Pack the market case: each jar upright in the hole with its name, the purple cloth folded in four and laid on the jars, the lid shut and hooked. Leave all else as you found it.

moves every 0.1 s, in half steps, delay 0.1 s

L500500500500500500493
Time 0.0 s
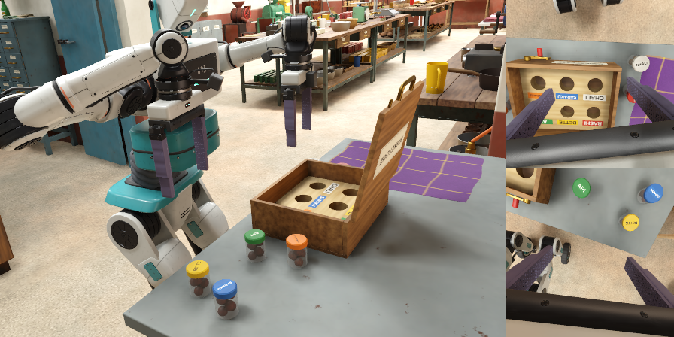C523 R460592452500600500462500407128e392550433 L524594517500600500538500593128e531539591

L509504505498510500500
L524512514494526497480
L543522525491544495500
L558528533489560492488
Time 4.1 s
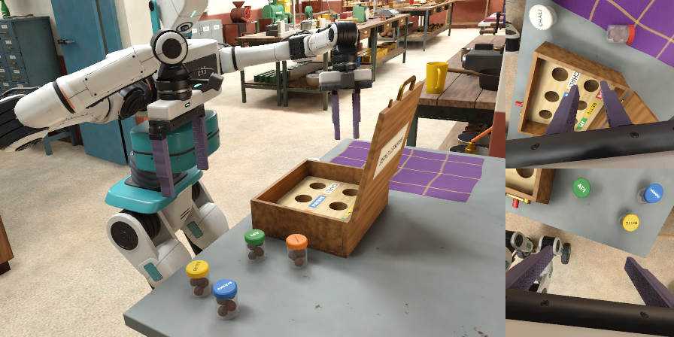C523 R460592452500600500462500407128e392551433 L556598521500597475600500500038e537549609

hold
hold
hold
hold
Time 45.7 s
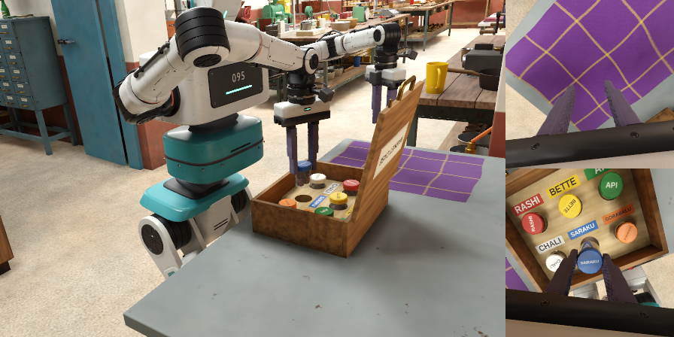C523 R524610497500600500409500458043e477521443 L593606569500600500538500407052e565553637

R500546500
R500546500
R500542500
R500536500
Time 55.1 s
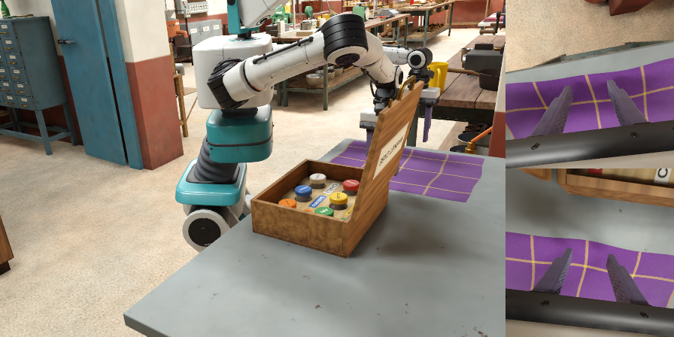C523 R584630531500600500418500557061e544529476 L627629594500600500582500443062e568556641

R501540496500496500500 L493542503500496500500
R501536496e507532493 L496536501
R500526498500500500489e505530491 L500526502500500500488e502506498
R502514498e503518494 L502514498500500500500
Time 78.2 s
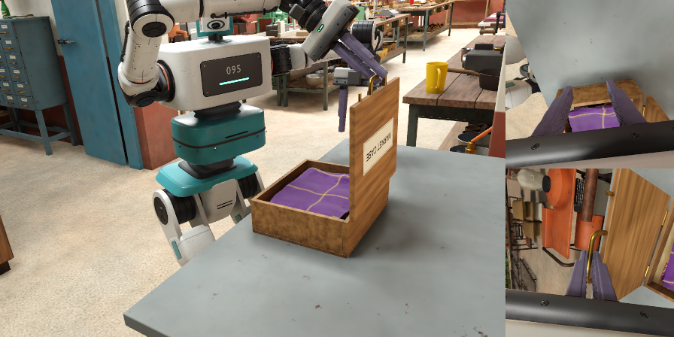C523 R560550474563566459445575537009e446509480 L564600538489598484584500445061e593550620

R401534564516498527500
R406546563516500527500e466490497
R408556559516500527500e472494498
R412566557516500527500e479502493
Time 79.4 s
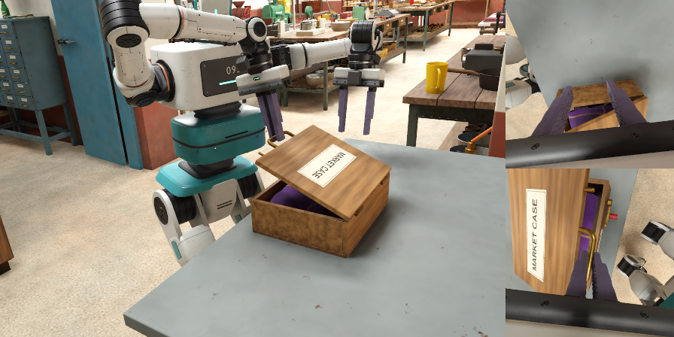C523 R508594507517598489417520553009e436515473 L564600538489598484584500445061e593550620

R484584510512502516500
R491560507510502512500
R495542503507502509500
R496528501505502507500
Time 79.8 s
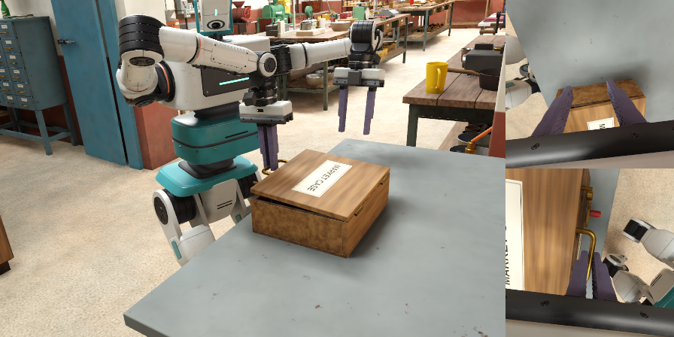C523 R505613510504600498416504553009e444524470 L564600538489598484584500445061e593550620

R498520502503502505515
R498510502
hold
hold
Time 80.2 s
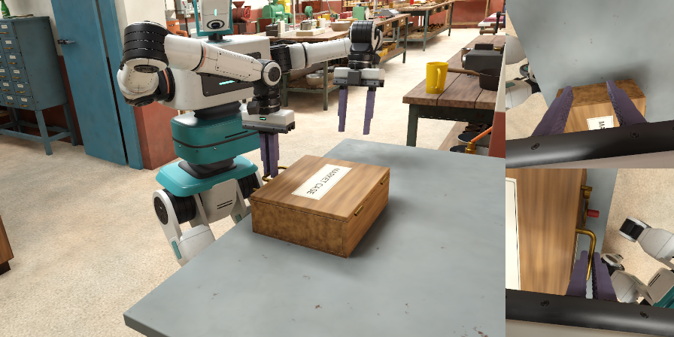C523 R504617510501600500416501554009e445526469 L564600538489598484584500445061e593550620

hold
hold
hold
hold
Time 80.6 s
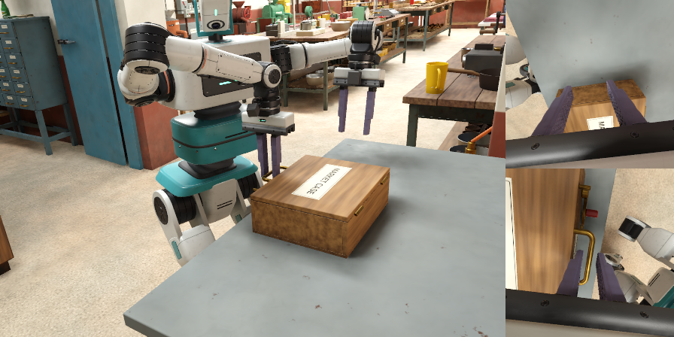C523 R504618510500600500416500554024e446527469 L564600538489598484584500445061e593550620

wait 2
R500474500 L489504482
R496452497500504500500 L474510460
R491456493501526496500 L459516437
R486474488502548490500 L449522421e500492407
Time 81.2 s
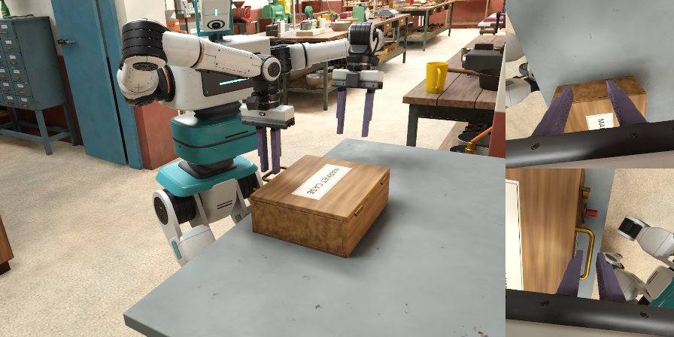C523 R504613510500600500417500555024e444524470 L561601534489598484584500445061e593550615

R482488485504560488500 L446524419e494492406
R478496485504566488503e452482499 L453524426e490498418
R478500485502566488500e453480501 L466528446
R478500483502566488500e455482503 L479532468
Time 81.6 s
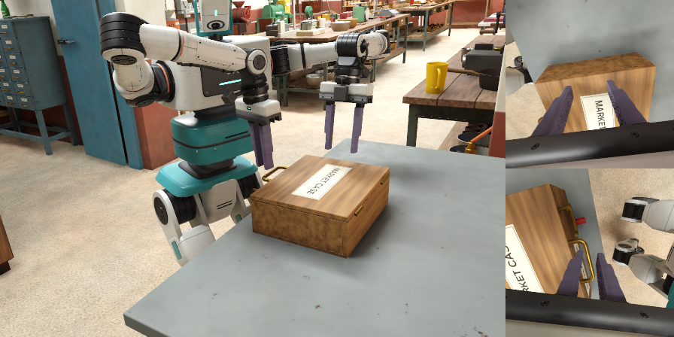C523 R500609507508600500447504585024e433520469 L551606517489598484584500445061e592548594

R478500483504568488500e457486504 L489532482
R478500483504568488500e461486504 L494530489
R481502481502568488500e467486507 L497518493
R483504481502568488500e474486508 L498512498
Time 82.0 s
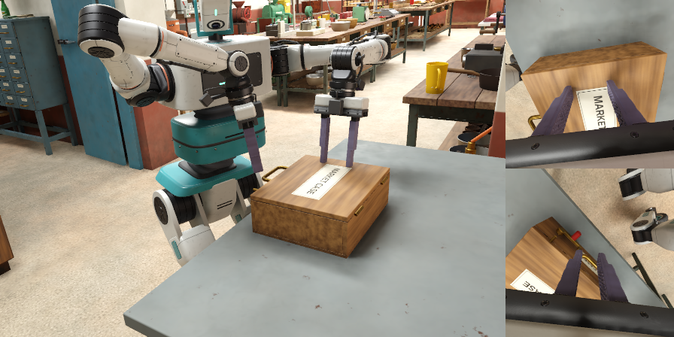C523 R495609503517599496496505600027e424517469 L547613512490598484584500445061e591551589

R485508481504566488500e482488509
R487516482504564488500
R493544479501546492500
R501570478501524496500
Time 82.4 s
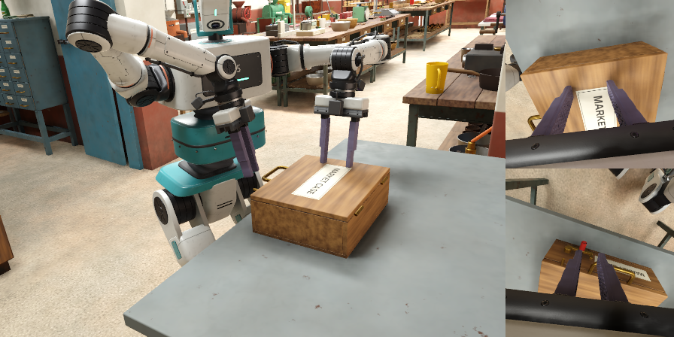C523 R492611500522597488545501590027e419514471 L547613512489598484584500445061e591551588

R507572483
R510556489500502500500
R507530495e523508497
Re508498501
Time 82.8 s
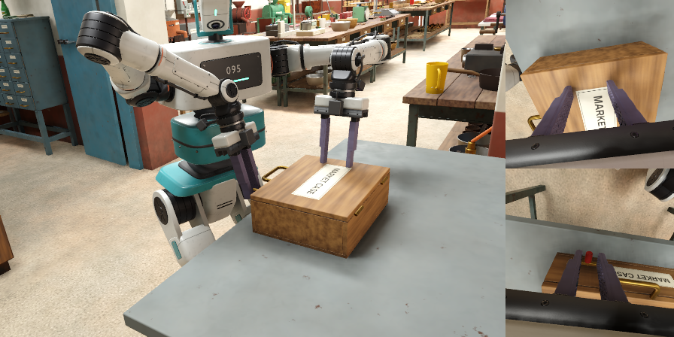C523 R493625496522597486554500584027e426521467 L547613512490598484584500445060e591551588

hold
R500500498
hold
hold
hold
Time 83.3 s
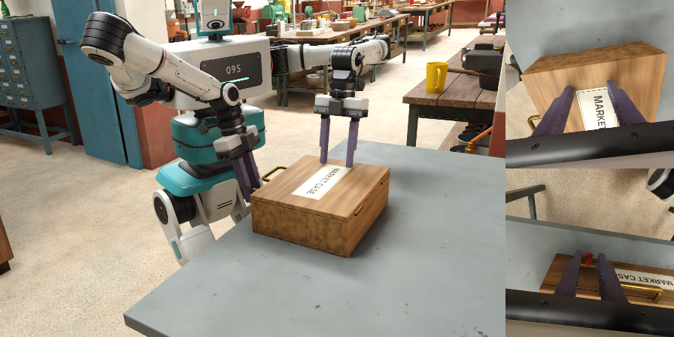C523 R493626496522597486554500584027e427521467 L547613512489598484584500445061e591551588

R503500496
hold
hold
hold
R505516497
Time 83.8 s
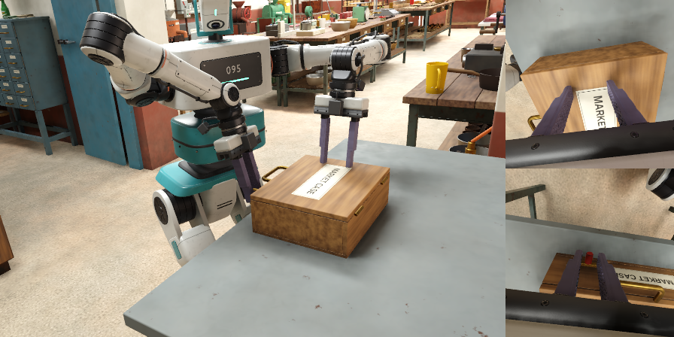C523 R493626496522597486554500584027e427521467 L547613512489598484584500445061e591551588

R507530495
R507534495
R507530495
R505520497
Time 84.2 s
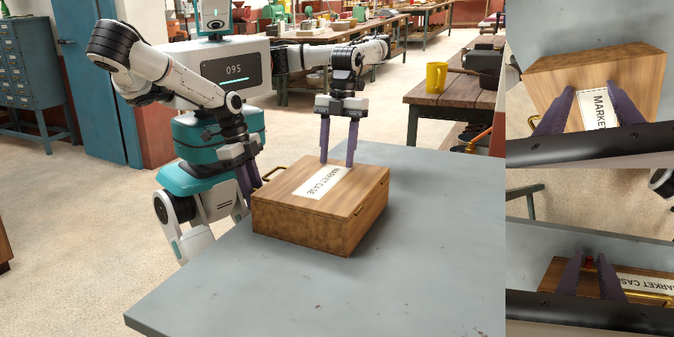C523 R494632495522597486554500584027e430524466 L547613512490598484584500445061e591551588

hold
hold
R500500498500500500483
hold
hold
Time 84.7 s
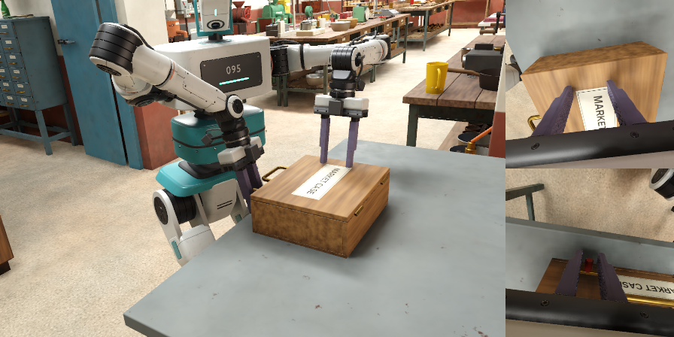C523 R495633495522597486554500584027e431526466 L547613512489598484584500445061e591551588

hold
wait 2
R500500500500500500496
R502492500
R502484502
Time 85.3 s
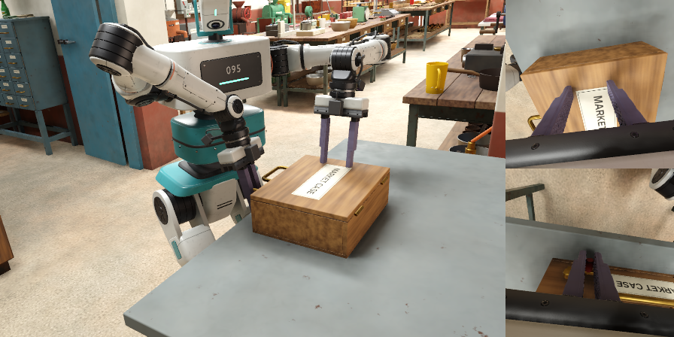C523 R495633494522597486554500584014e431526466 L547613512489598484584500445061e591551588

R502476500e493480509
R500472498e485478508
R497470493e477480507
R495470491
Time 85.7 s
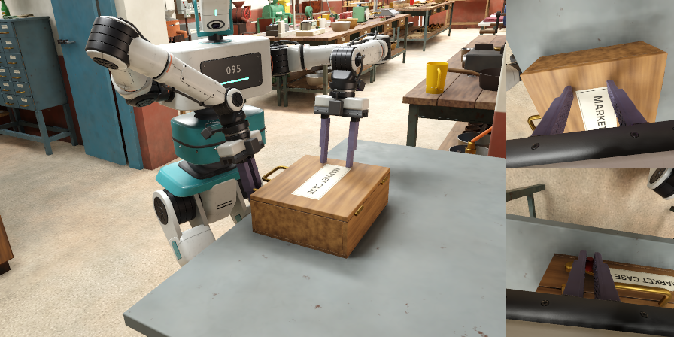C523 R495628495521597486555500584013e430523467 L547613512489598484584500445060e591551588

R492468487
R490470484
R491478482
R490482484
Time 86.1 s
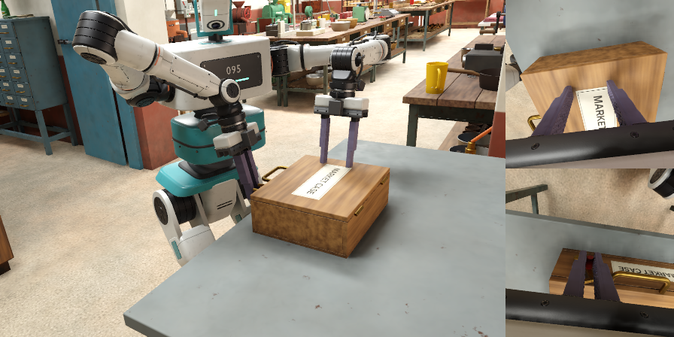C523 R493623492521597486555500584013e423520468 L547613512489598484584500445060e591551588

R491484482
R492488485
R494492489
hold
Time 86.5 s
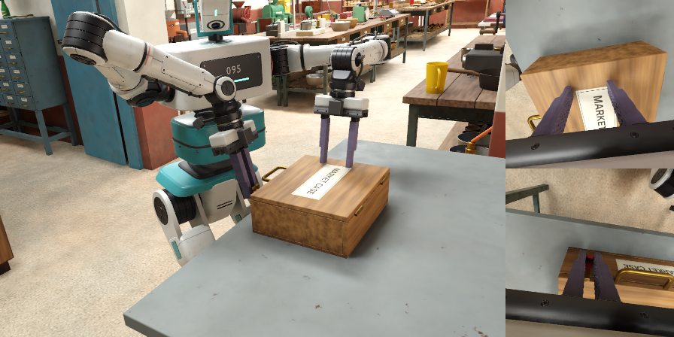C523 R491621489522597487554499584014e418520468 L547613512489598484584500445061e591551588

hold
R498496498498500500514
R500494502 L500508502
R495476505 L503490507
R489450508500500500522e475472518 L508464513498500500503
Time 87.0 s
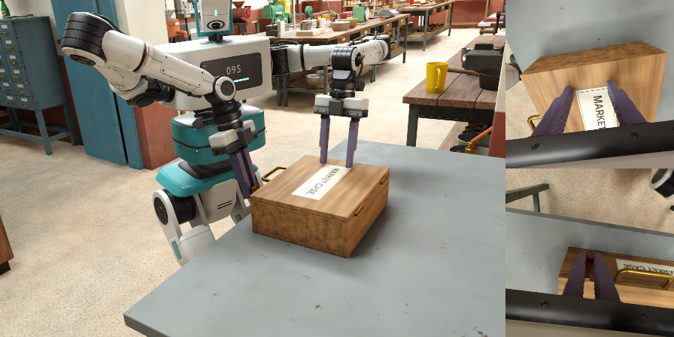C523 R491620489522597486554500584016e418520468 L547613512489598484584500445061e591551588

R481422505 L514428524498500500500
R479406493500500502531 L523408536500500500515
R480402475 L532408545
R483408463500500502523 L535416552500500500519
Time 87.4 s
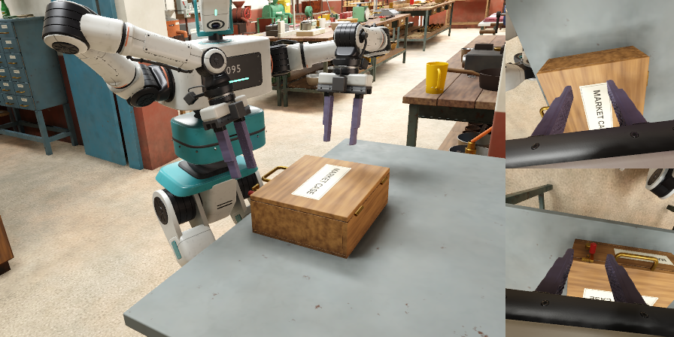C523 R487602489522597486554500584066e408515472 L551597518489598483584500445061e592546594

R487428464 L528436545
R492452472 L518458529e499482530
R496478483500502500500 L510480514
L505494505502500500500
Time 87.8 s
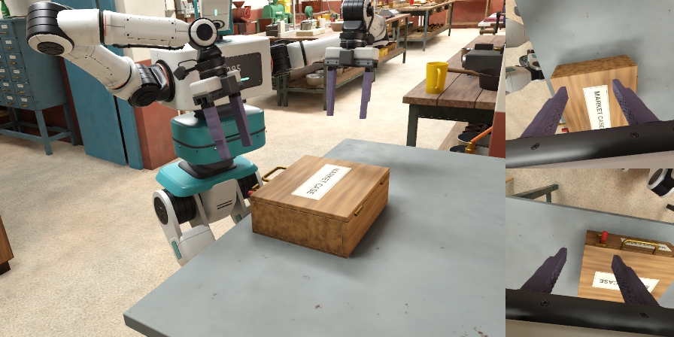C523 R485588482522597486554500584080e398515474 L556584526489598483584499446080e592542603

hold
hold
hold
hold
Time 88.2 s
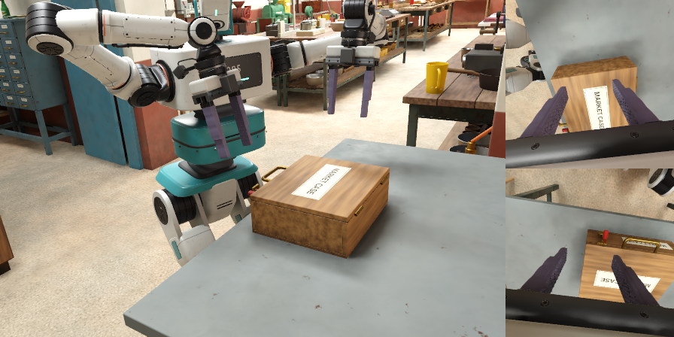C523 R485588482522597486555500584080e397515475 L557584527489598483584500445080e592541604

hold
hold
hold
R500500502
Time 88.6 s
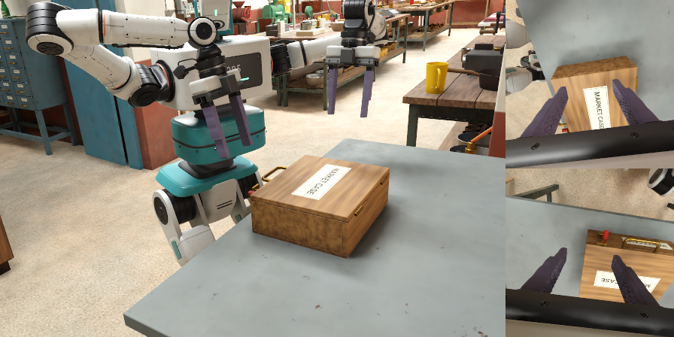C523 R485588482522597486555500584080e398515475 L557584527489598484584500446080e592541604

hold
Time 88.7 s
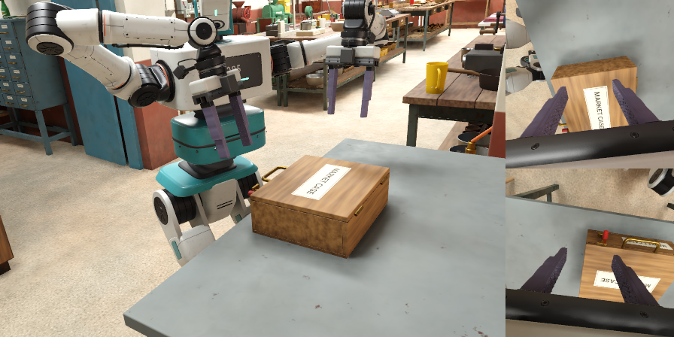C523 R485588482522597486555500584080e398515475 L557584527489598484584500446080e592541604

hold
hold
hold
hold
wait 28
done
